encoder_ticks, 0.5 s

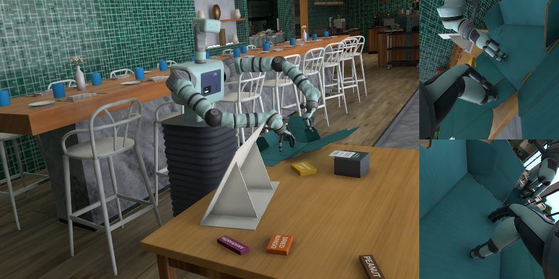R joints 57 22 -50 64 92 -65 -23, 544 -5 14, 1 1 -100, 24 97 1, 74, tips 13 -4 104, 18 83 105, 3 83 105. L joints 95 39 -124 58 -7 44 54, 613 144 74, 24 -4 -97, 1 100 -4, 0, tips 12 -31 105, 16 -42 105, 3 -43 105. Torso joints 251. Base. Camera 1487 -1826 642, -60 76 -26, 80 60 -10
2702,2294,1483,2776,3097,1308,1789,74,13,-4,104,18,83,105,3,83,105,3127,2494,633,2704,1965,2549,2661,0,12,-31,105,16,-42,105,3,-43,105,251,0,0,2048

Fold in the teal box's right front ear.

2708,2278,1474,2739,3096,1303,1782,81,13,-5,104,18,83,105,1,95,106,3125,2492,634,2696,1965,2552,2659,17,11,-21,104,15,-56,104,3,-55,105,250,0,0,2048
